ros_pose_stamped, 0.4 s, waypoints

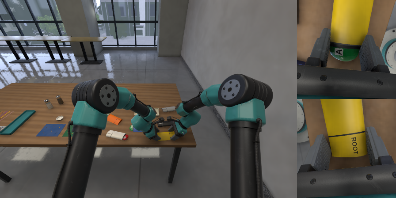R 593 -193 21, -1 55 -84, 100 4 2, 59. L 591 -90 23, 10 -58 -81, -99 -4 -9, 49. Camera 57 -5 716, 80 -4 -59, -5 -100 0
right_pose: {position: {x: 0.5928, y: -0.1927, z: 0.0210}, orientation: {x: -0.664, y: -0.691, z: -0.203, w: 0.200}}
right_gripper: {position: 0.0590}
left_pose: {position: {x: 0.5905, y: -0.0902, z: 0.0235}, orientation: {x: 0.675, y: -0.669, z: 0.253, w: 0.180}}
left_gripper: {position: 0.0488}

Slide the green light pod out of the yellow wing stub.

right_pose: {position: {x: 0.5928, y: -0.1925, z: 0.0190}, orientation: {x: -0.661, y: -0.695, z: -0.205, w: 0.197}}
right_gripper: {position: 0.0489}
left_pose: {position: {x: 0.5875, y: -0.0737, z: 0.0226}, orientation: {x: 0.677, y: -0.667, z: 0.252, w: 0.181}}
left_gripper: {position: 0.0389}
